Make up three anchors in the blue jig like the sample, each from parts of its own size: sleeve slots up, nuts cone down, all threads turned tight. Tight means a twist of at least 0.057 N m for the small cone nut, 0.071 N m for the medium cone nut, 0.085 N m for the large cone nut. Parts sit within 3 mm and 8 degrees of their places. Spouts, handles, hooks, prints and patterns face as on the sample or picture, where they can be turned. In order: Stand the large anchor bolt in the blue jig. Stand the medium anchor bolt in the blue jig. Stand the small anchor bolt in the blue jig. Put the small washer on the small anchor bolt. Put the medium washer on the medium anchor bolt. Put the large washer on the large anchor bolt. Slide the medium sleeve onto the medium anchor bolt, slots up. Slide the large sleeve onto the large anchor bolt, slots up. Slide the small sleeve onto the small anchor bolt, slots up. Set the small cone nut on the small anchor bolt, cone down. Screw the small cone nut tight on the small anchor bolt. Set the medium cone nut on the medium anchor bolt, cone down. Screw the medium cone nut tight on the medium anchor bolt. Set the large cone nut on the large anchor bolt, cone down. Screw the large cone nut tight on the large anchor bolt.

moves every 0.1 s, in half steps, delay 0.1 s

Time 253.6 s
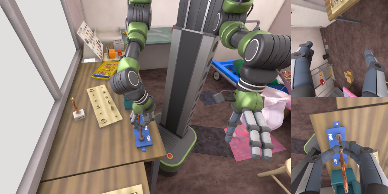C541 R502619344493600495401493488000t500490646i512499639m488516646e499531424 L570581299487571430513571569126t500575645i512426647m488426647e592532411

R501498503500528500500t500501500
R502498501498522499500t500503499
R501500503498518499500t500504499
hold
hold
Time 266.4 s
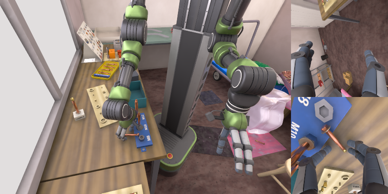C541 R484643350489599500444494417040t500471645i512527646m488528647e494542408 L570600299487571430513571569126t500575645i512426647m488426647e592551411

hold
R501502503
hold
hold
hold
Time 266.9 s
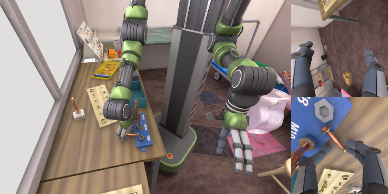C541 R484644350489599500444494417040t500471645i512528646m488528647e494542408 L570600299487571430513571569126t500575645i512426647m488426647e592551411

hold
Rt500503501i500497501
Ri500495500
hold
Rt500503501i500494499
Rt500503501i500495499
Rt500503501i500495499
Rt500504500i500495499
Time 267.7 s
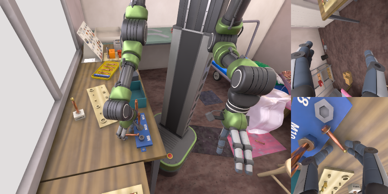C541 R484644350489599500444494417030t500477647i512519646m488528647e494542408 L570600299487571430513571569126t500575645i512426647m488426647e592551411

R499500502t500504500i500496499
Rt500505500i500496499
Rt500505500i500496500
Rt500505500i500496500
Rt500505500i500496500
Rt500506499i500495499
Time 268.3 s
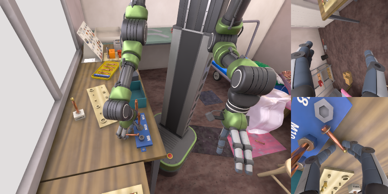C541 R484644350489599500444494417021t500483647i512513645m488528647e494542407 L570600299487571430513571569126t500575645i512426647m488426647e592551411

Rt500507498i500495499
Rt500508498i500495499
Rt500504499i500495499
Rt500503499i500494498
hold
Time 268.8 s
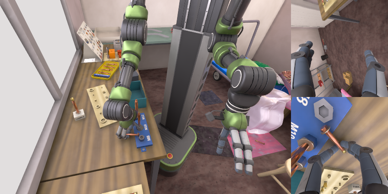C541 R484644349489599500444494417013t500489646i512510645m488528647e494542407 L570600299487570430513571569126t500575645i512426647m488426647e592551411

Rt500503498
Rt500503498
Rt500505498
Rt500506499
Rt500505500
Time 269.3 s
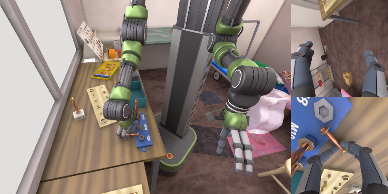C541 R484644350489599500444494417012t500489645i512510645m488528647e494542407 L570600299487571430513571569126t500575645i512426647m488426647e592551411

Rt500504500
Rt500505499
Rt500506498
hold
hold
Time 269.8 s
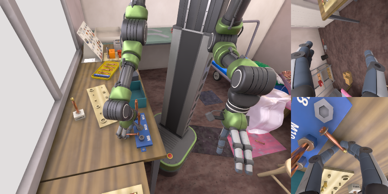C541 R484644350489599500444494417012t500490646i512510645m488528647e494542407 L570600299487571430513571569126t500575645i512426647m488426647e592551411

hold
hold
R499490502
R500480500
R497470495499496497500
R497462489497492495500
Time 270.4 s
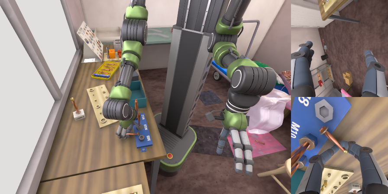C541 R484642349489599500444494417012t500491646i512510645m488528647e494543409 L570600299487571430513571569126t500575645i512426647m488426647e592551411

R494456481495486490500
R494454475494482487500
R494454468494476487500
R494458462494470487500
R495462458495466490500
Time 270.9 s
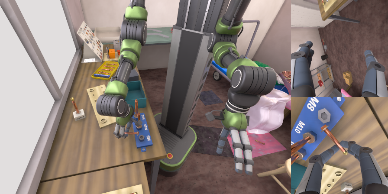C541 R483634344497600496455495411012t500491646i512510645m488528647e493542408 L570600299487570430513571569126t500575645i512426647m488426647e592551411

R497468459496466492500
R498476468497472495500
R499482477499480497500
hold
hold
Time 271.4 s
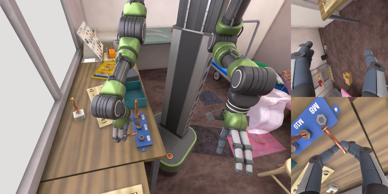C541 R482629338501600494471495405012t500491646i512510645m488528647e492538402 L570600299487571430513571569126t500575645i512426647m488426647e592551411

hold
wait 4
R500498500
hold
hold
hold
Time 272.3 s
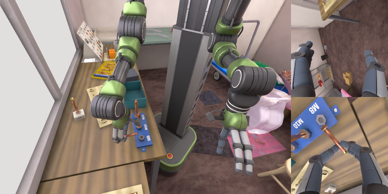C541 R482629337501600494471494404012t500491646i512510645m488528647e492538401 L570600299487571430513571569126t500575645i512426647m488426647e592551411

hold
R499498502499500504500
R501500503497500508500
R501502503494500519500
R503502503492500529500
R503504503491502539500
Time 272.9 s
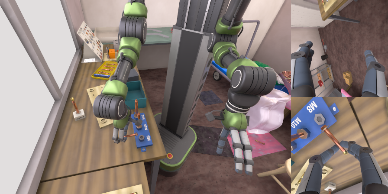C541 R482629337494599492472490405012t500491646i512510645m488528647e494540404 L570600299487571430513571569126t500575645i512426647m488426647e592551411

R503506503489502545500
R503506503489502547500
R504506501486502548500
R504506501486504548500
R504506501485504550500
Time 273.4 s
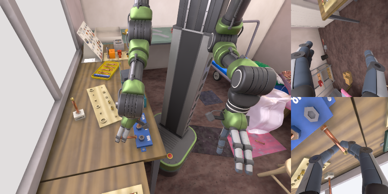C541 R482631337464592485476475406012t500491646i512510645m488528647e501543409 L570600299487571430513571569126t500575645i512426647m488426647e592551411

R503508503487504551500
R503508503488502549500
R504508501488502542500
R506510502491500535500
R506514502494500525500
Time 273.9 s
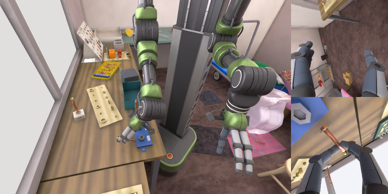C541 R482632337438576479483462409012t500491646i512510645m488528647e507543408 L570600299487571430513571569126t500575645i512426647m488426647e592551411

R509518503
R511518504
R515514507
R513504506501500492500
R511496506503500484500
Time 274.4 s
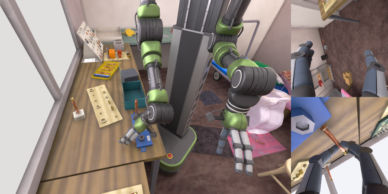C541 R484635337433571478486460410012t500491646i512510645m488528647e509541405 L570600299487571430513571569126t500575645i512426647m488426647e592551411

R509490505504500474500
R511486506507500466500
R513482504509500459500
R513482504509500454500
R513482504509500453500
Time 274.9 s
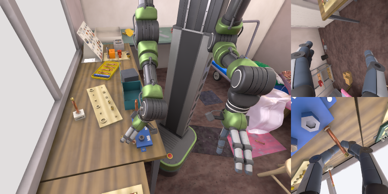C541 R486633337450585482478467408011t500492646i512511645m488528647e506544409 L570600299487570430513571569126t500575645i512426647m488426647e592551411

R515484505509500453500
R515486505509500453500
R515488505511500453500
R515490505511500453500
R515492505511500455500
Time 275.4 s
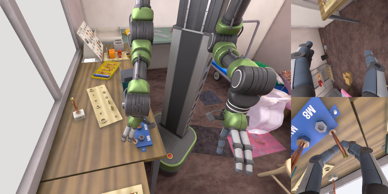C541 R489631338478597488470482406011t500492646i512511645m488528647e501543409 L570600299487570430513571569126t500575645i512426647m488426647e592551411

R515494505508500458500
R513494504508500465500
R507496504505500472500
R499496504
R491496501
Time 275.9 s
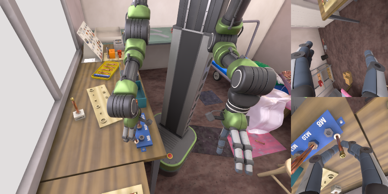C541 R492630339500600493467494406011t500492646i512511645m488528647e496541406 L570600299487571430513571569126t500575645i512426647m488426647e592551411

R487494500
R488496498501500498500
R494496500
hold
hold
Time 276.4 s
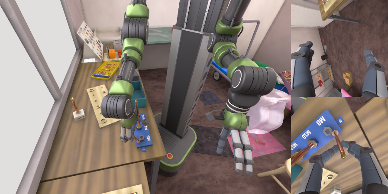C541 R490630338502600494467495406011t500492646i512511645m488528647e495540404 L570600299487571430513571569126t500575645i512426647m488426647e592551411

R499488502
R499478502499500502500
R503472503500506506500
R509472505500512513500
R516478508499520521500
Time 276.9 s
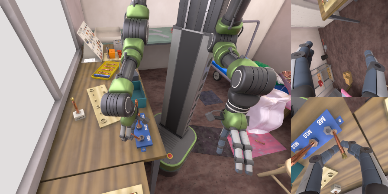C541 R490626338499600494465494406011t500492646i512511645m488528647e496542407 L570600299487571430513571569126t500575645i512426647m488426647e592551411

R522482509501528528500
R527488513502532532500
R530488512503534535500
R530492512505536535500
R530494512507536536500
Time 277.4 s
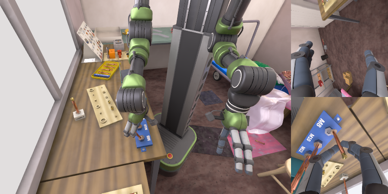C541 R495624340478597498449486415011t500492646i512511645m488528647e501544410 L570600299487571430513571569126t500575645i512426647m488426647e592551411

R530496512509536537500
R532498513510536535500
R530500510510534533500
R528502511511532529500
R522502509509524522500
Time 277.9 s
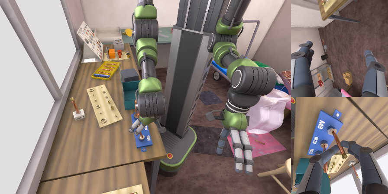C541 R500624342457590512435478427011t500492646i512511645m488528647e507540404 L570600299487571430513571569126t500575645i512426647m488426647e592551411

R516502508508518515500
hold
hold
hold
R501498504
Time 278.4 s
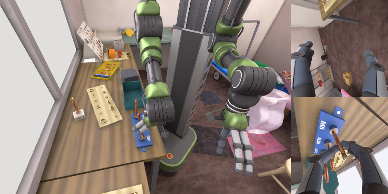C541 R502624343452586518431476432011t500492646i512511645m488528647e508537400 L570600299487571430513571569126t500575645i512426647m488426647e592551411

hold
hold
R501498503499500502500
hold
R501494503501500504500
R501490503502500507500
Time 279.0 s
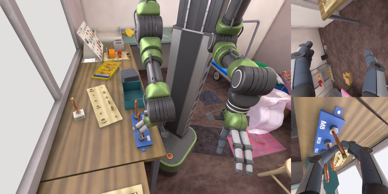C541 R502624343451586518431475432011t500492646i512511645m488528647e509537400 L570600299487571430513571569126t500575645i512426647m488426647e592551411

R501482503504502514500
R504474501506502521500
R504468501506502527500
R504466499508502528500
R504472501507502523500
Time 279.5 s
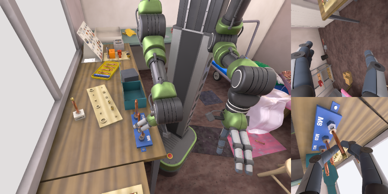C541 R502620343441578522434469432011t500492646i512511645m488528647e512535397 L570600299487571430513571569126t500575645i512426647m488426647e592551411

R504478501505500516500
R501486503503500509500
hold
hold
hold
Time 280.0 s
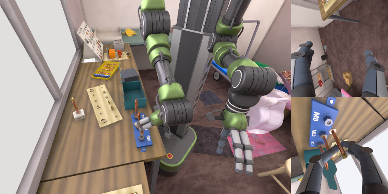C541 R502617343435573524436466431011t500492646i512511645m488528647e514532394 L570600299487571430513571569126t500575645i512426647m488426647e592551411

hold
R501504504e500506500 L499504502
R501518504e499520502 L499518502e501520498
R501534504e499536502 L499534502e501536498
R499544502e500546500 L501542503e500546500
R499540502e500542500 L501538503e500542500
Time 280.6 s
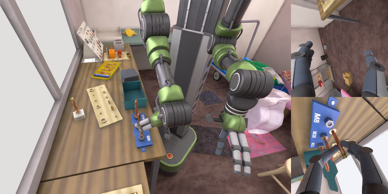C541 R503621343435573524436466431011t500492646i512511645m488528647e514536394 L570604299487571430513571569126t500575645i512426647m488426647e592555410

Re500528500
hold
L499502504
hold
L499500504
hold
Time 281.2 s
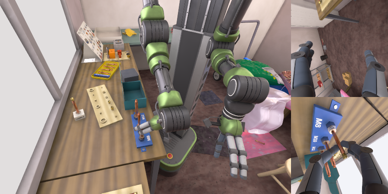C541 R503624343435573524436466431011t500492646i512511645m488528647e514540394 L570607299487570430513571569126t500575645i512426647m488426647e592559411

hold
R499500502
R497502501
R497502503
R497502503
R499502504
R499504504
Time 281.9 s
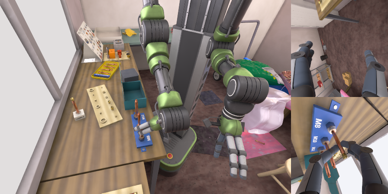C541 R502625343435573524436466431011t500492646i512511645m488528647e514539394 L570607299487571430513571569126t500575645i512426647m488426647e592559411

R499506502
R499508502
R499510502
R499508502
hold
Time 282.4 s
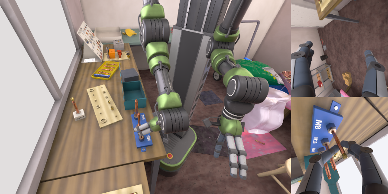C541 R502626343435573524436466431011t500492646i512511645m488528647e514538392 L570607299487571430513571569126t500575645i512426647m488426647e592559411

hold
R501500504
hold
hold
hold
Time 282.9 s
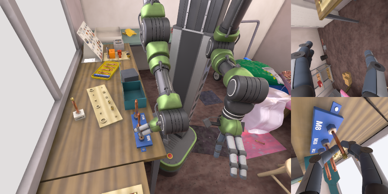C541 R502627343435573524436466431011t500492646i512511645m488528647e514537392 L570607299487571430513571569126t500575645i512426647m488426647e592559411

Rt500499499i500494498
Ri500497499
R499500502t500501500i500501500
Rt500499500i500502500m500502500
Rt500498500i500504500m500504500
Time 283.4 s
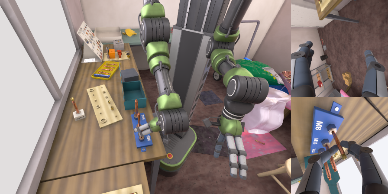C541 R502627343435573524436466431013t500490646i512512645m488528647e514537391 L570607299487571430513571569126t500575645i512426647m488426647e592559411

Rt500496500i500504500m500505500
Rt500488500i500507501m500505500
Ri500506501m500502500
Ri500505501m500498500
R501498503m500495500
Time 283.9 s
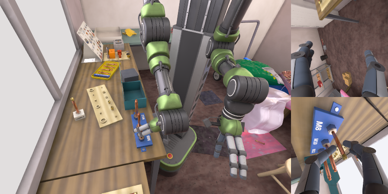C541 R502627343435573524436466431029t500480646i512519646m488533647e514537391 L570607299487571430513571569126t500575645i512426647m488426647e592559411

Rm500493500
Rm500493500
Rm500493500
Rm500494500
hold
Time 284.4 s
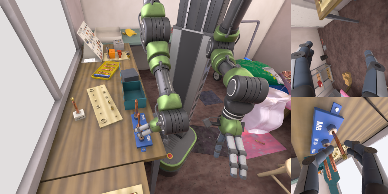C541 R502627343435573524436466431028t500478646i512520646m488524647e514537391 L570607299487571430513571569126t500575645i512426647m488426647e592559411

hold
hold
R499492504e499496502 L499492502
R499480504e499484502 L499480502e501482498
R499462504e499468504 L499462502e501466498
R499444504e499460510 L501444503e501452498
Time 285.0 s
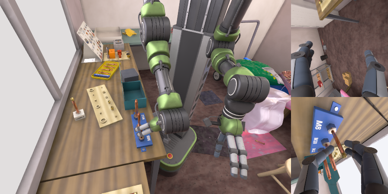C541 R502625343435573524436466431026t500478646i512520646m488521647e514535392 L570605299487571430513571569126t500575645i512426647m488426647e592557411

R501430504e497458514 L501430503e499446497
R501432504e499450510 L501432503e499442497
R501434503e499444504 L499436504e501442498
R499440502e501440498 L499440504e501442498
R499442502e501440498 L499442502e501442498
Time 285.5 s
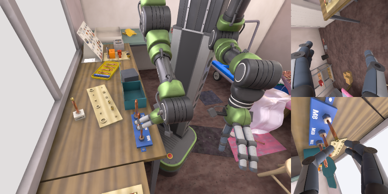C541 R502612343436573524436466431026t500478646i512520646m488521647e514526393 L570593299487571430513571569126t500575645i512426647m488426647e592546410

R499444502e501440498 L499442502e500442500
R499450502e501434490 L499450502e500442500
R499464504e503438484 L499464504e500452500
hold
hold
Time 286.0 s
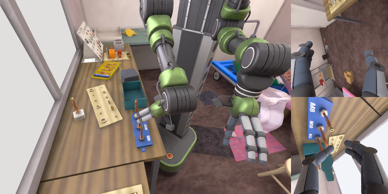C541 R502604343435573524436466431026t500478646i512520646m488521647e514515392 L570584299487571430513571569126t500575645i512426647m488426647e592536411

hold
hold
R496494505498502499500t500503499i500499500m500498500
R488490511497502497500t500504499 L501498503
R465498524494506492500t500507498i500496499m500496499
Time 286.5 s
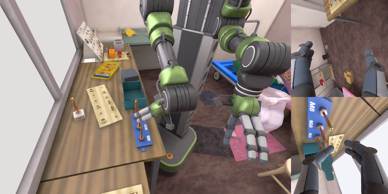C541 R502603343436573524436466432024t500479645i512520646m488520647e513516393 L570584299487571430513571569126t500575645i512426647m488426647e592536411

R441512539492510485500t500501500i500499500m500499500
R411528557488516479500t500504499i500497499m500496499
R391540569484520473500t500498501i500500501m500500501
R377546577480524470500
R372548580481526468500
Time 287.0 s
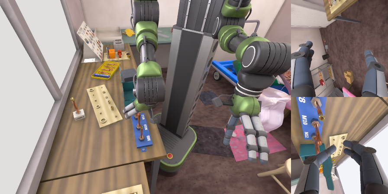C541 R486609353449583523425470441019t500482645i512518646m488518647e502529411 L570584299487571430513571569126t500575645i512426647m488426647e592536411

R370548581480528466500
R372548582480530466500
R375548589478530465500
R384548596475528466500
R401550613473524468500
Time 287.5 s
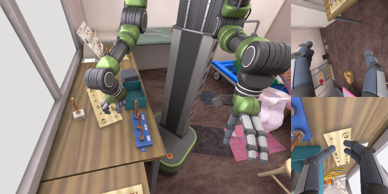C541 R462619368475595519409484461021t500481646i512518647m488519647e491535427 L570584299487571430513571569126t500575645i512426647m488426647e592536411

R422550628471522473500
R446548642471518480500
R466544647472514484500
R480540641475510487500 L501498503
R489538627478508491500
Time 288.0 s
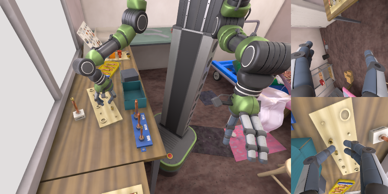C541 R451628394492600502404492474021t500481646i512518647m488519647e494539446 L570584299487570430513571569126t500575645i512426647m488426647e592536411

R494534595483506494500
R498532563
R497522533
hold
hold
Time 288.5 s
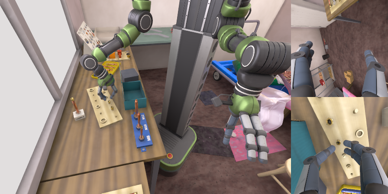C541 R450634406494600494403493477021t500481646i512518647m488519647e498540452 L570584299487570430513571569126t500575645i512426647m488426647e592536410

hold
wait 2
R503498499 B499499500
R502498494 B498498500
R504498489 B497496500
R505500485 B496494500
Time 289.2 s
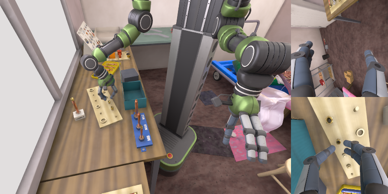C541 R450634406494600495403493477021t500481646i512518647m488519647e498540453 L569584300487571430513571569126t500575645i512426647m488426647e592536411

R506500481 B494492500
R506500475 B493491500
R508498471 B492490500
R508498465 B492489501
R508498463 B491488501
